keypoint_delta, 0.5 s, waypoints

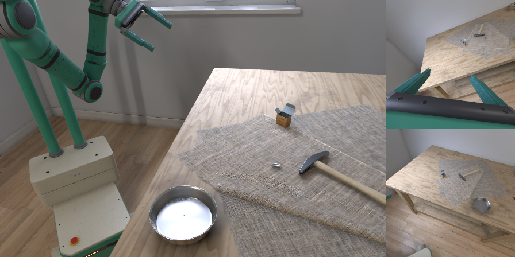R -147 274 1087, 80 56 -21, -48 40 -78, 128. Camera 519, -3 55 83, 100 6 0

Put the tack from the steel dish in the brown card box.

R591528343498531448445504476
